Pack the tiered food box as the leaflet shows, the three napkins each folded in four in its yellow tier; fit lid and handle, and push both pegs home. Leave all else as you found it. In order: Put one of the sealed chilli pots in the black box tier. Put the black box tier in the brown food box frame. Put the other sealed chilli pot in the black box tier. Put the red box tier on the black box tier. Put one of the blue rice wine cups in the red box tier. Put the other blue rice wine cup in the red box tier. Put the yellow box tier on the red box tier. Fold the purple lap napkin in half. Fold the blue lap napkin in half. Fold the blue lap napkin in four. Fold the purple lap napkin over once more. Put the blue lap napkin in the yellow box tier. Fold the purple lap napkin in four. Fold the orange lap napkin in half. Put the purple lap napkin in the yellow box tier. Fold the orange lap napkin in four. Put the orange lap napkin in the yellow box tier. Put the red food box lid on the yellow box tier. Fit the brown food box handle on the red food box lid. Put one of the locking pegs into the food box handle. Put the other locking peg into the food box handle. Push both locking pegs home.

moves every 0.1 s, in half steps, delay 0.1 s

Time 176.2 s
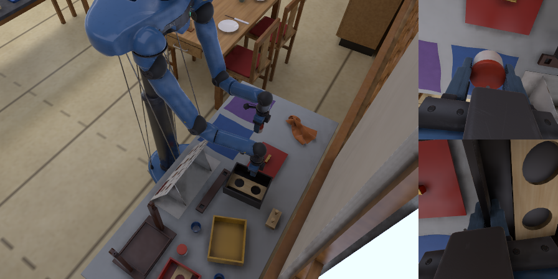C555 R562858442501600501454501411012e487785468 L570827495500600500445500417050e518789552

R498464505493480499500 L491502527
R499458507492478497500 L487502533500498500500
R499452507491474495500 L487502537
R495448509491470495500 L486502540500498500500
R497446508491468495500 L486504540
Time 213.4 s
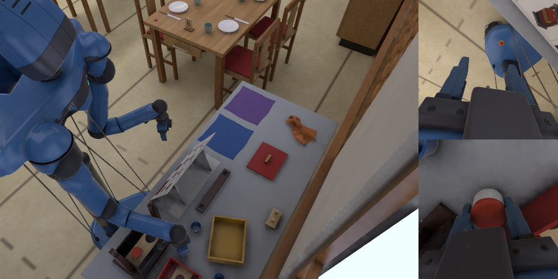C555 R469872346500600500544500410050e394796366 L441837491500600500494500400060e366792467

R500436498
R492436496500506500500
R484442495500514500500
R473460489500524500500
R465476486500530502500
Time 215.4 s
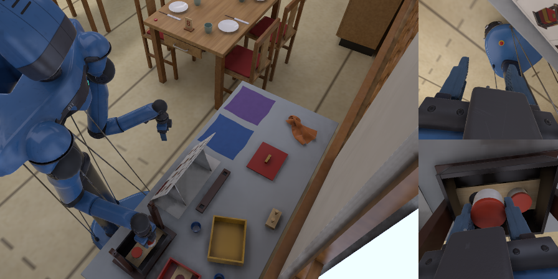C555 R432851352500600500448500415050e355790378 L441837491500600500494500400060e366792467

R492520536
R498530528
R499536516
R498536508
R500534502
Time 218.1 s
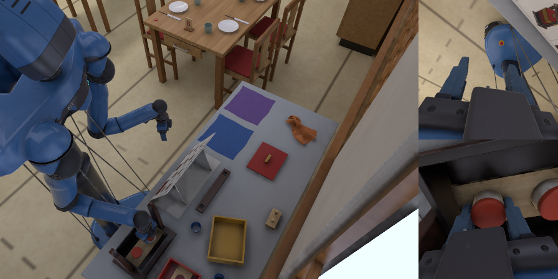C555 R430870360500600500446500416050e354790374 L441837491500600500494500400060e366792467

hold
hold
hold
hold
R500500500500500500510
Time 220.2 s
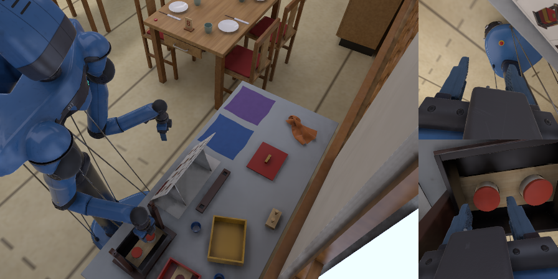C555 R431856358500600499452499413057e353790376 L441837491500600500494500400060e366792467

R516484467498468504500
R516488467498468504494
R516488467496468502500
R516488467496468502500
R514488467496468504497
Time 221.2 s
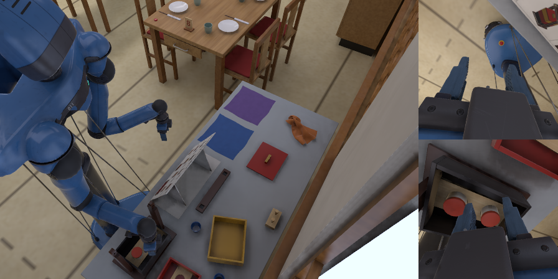C555 R439849340495600494511494401045e369794376 L441837491500600500494500400060e366792467

R510502471496468506497
R510504471498468506500
R508502472498468506500
R509502473498470504500
R511504473498470504500
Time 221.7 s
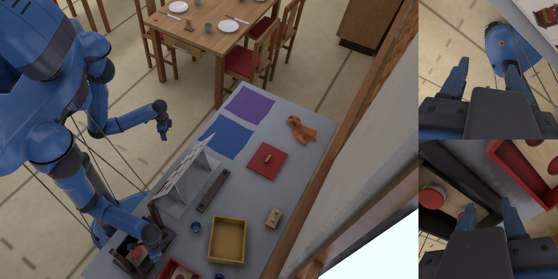C555 R441850332492599490541494409042e375795374 L441837491500600500494500400060e366792467

R508504472498468506500
R508502472498468506500
R509502473498468506500
R509504473498468506500
R510504471498470504500
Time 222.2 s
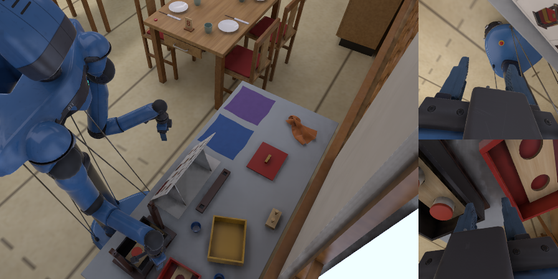C555 R444851324490599486569497428042e381796371 L441837491500600500494500400060e366792467

R510504469498470504497
R506512468498470506497
R504522466498472504500
R500530468498482502500
R495532474498492502497
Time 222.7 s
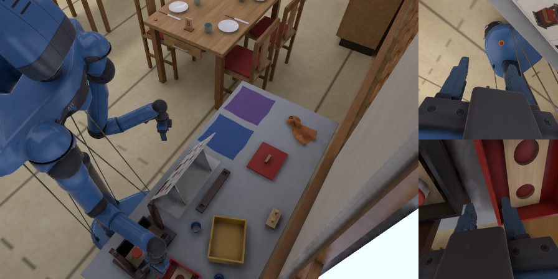C555 R446854316490598483586500448042e385796369 L441837491500600500494500400060e366792467

R493528480
R495520488
R498510494
hold
hold
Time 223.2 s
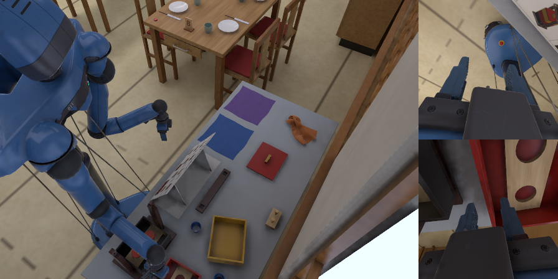C555 R445861311490598482587500451039e386796368 L441837491500600500494500400060e366792467

hold
R500506500
R500514500500500498497
R500522500
R500528500
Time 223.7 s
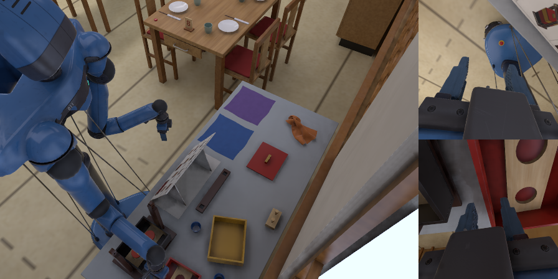C555 R445863311490598482587499451039e386796368 L441837491500600500494500400060e366792467

R500532500
R500534500500500500494
R500532500500500500494
R500528500500500500496
R500522500
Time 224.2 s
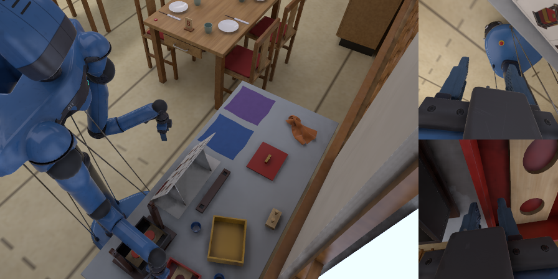C555 R445873311490598482587500451028e388796367 L441837491500600500494500400060e366792467

R500516500
R500508500
hold
hold
R500500500500500500472
hold
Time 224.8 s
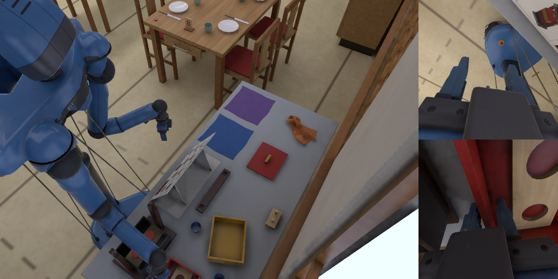C555 R444875311490598482587500451028e388796367 L441837491500600500494500400060e366792467

hold
hold
hold
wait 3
R500488502
R500478502
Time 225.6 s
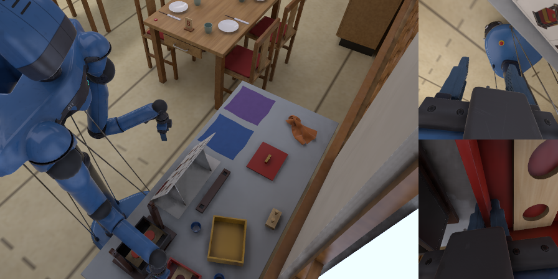C555 R444875311490598482587500451012e388796367 L441837491500600500494500400060e366792467

R502466500500500498500
R500456500
R500450500
R500446504
R499442516
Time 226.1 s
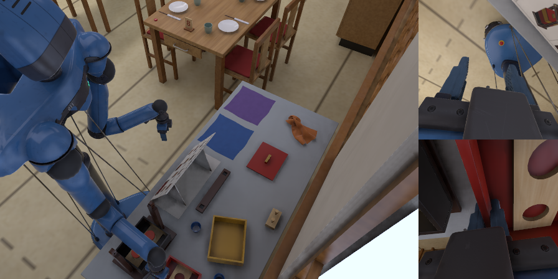C555 R445866311490598482587500451012e386796368 L441837491500600500494500400060e366792467

R498440528500504500500
R492448540
R487462549500504498500
R483478547500504498500
R482492541
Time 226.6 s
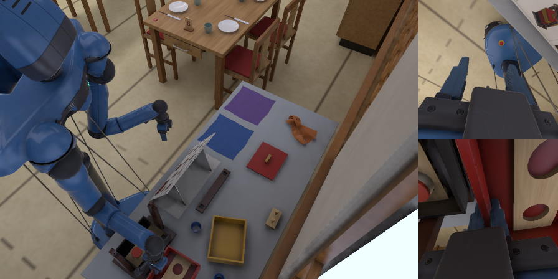C555 R443852320489598483586500449012e381796371 L441837491500600500494500400060e366792467

R482498539500502498500
R482498537
R480498537500502500500
R480498537
R482498537498502498500
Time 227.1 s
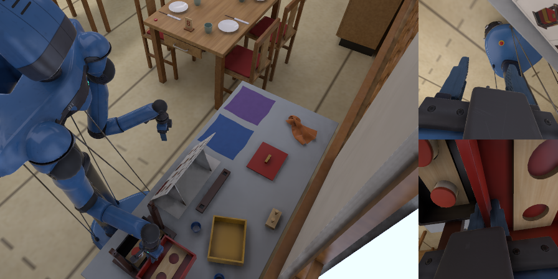C555 R437851332489598483585501447012e370795375 L441837491500600500494500400060e366792467

R482496535
R484496533500502498500
R486498531
R487498525500502500500
R491498517
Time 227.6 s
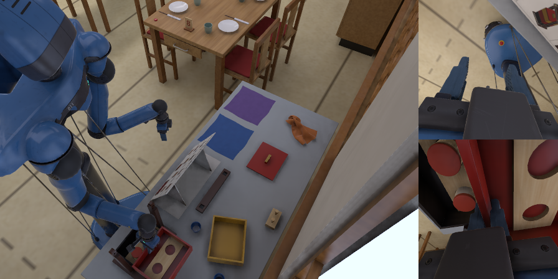C555 R433851340489598483584500446012e364793376 L441837491500600500494500400060e366792467

R496498508
R498498504500500498500
hold
hold
R496498502498500498500
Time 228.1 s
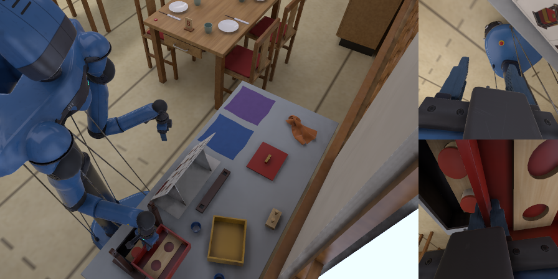C555 R432851343488598483584500445012e362793375 L441837491500600500494500400060e366792467

R492498504
R486498509498500496500
R483498511
R481498511
R479498513
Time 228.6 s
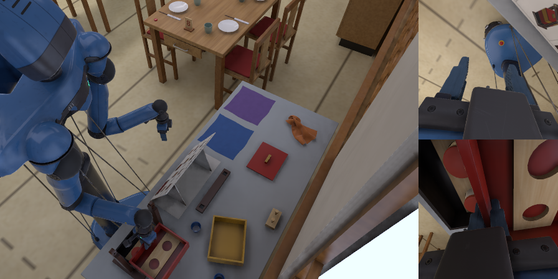C555 R429851345490598482584499445012e358791376 L441837491500600500494500400060e366792467

R477498515
R473498515
R473498517
R471498520
R471498518
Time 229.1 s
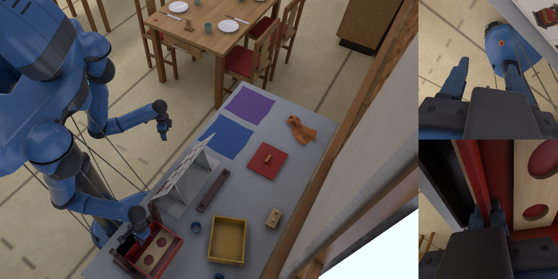C555 R422851349490598482584499445012e348788375 L441837491500600500494500400060e366792467

R471498518
R471498520
R473498517
R473500517
R471500518
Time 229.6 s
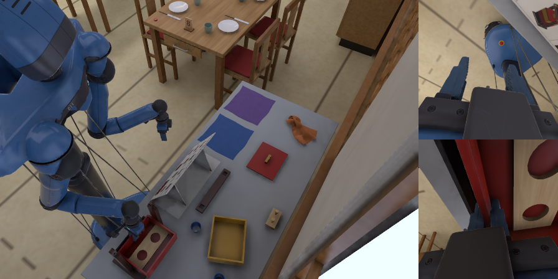C555 R414851354490598482584499445012e342784373 L441837491500600500494500400060e366792467

R473500517
R479500515
R483500511
R486500509
R488502507
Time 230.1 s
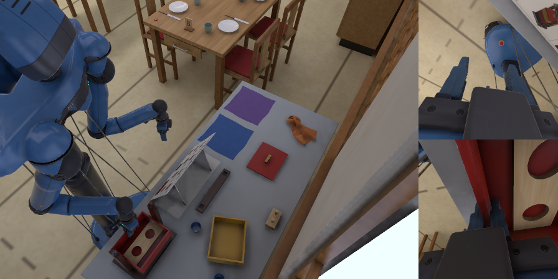C555 R408852358490598482584499445012e335781367 L441837491500600500494500400060e366792467

R490500507
hold
hold
hold
R500500500
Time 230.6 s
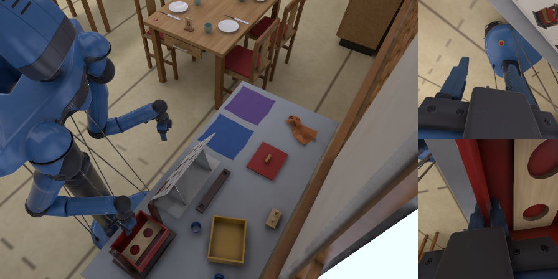C555 R406852360489598482584499445012e334780364 L441837491500600500494500400060e366792467

R500502500498500498500
R500504500
R502504498
R502502498
R500502500
